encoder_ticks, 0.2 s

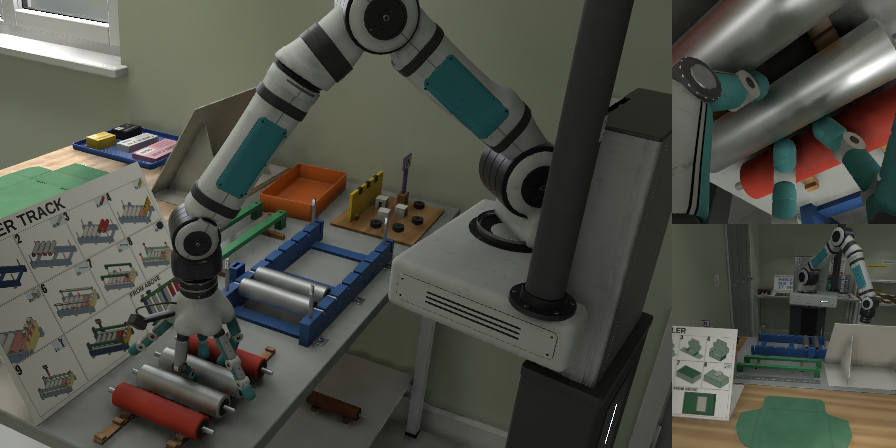R joints -47 42 106 -6 35 133, 409 360 39, 1 -8 -100, 17 -98 8, 44, tips 0 -30 147, 112 -36 130, 18 24 147, -17 25 147, -110 -36 131. Torso joints 692. Base. Camera -289 1046 756, 51 -75 -42, -81 -58 7
1508,2526,3256,1979,2442,3556,44,0,-30,147,112,-36,130,18,24,147,-17,25,147,-110,-36,131,692,0,0,2048

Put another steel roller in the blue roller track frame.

1507,2531,3256,1978,2436,3557,44,0,-30,147,113,-37,129,18,24,147,-17,25,147,-114,-37,128,692,0,0,2048
